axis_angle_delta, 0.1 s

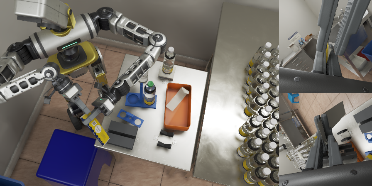R 477 -63 377, 72 26 -64, -61 -22 -76, 11. L 512 -83 355, 34 -94 0, -60 -22 -77, 2. Base. Camera 932 -62 1393, -38 20 -90, 47 88 0

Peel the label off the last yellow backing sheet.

right position: 0.1 0.0 -0.1
left position: 0.0 0.0 0.0; rotation: 0.67 -0.73 0.11 0.1; gripper: 0.0
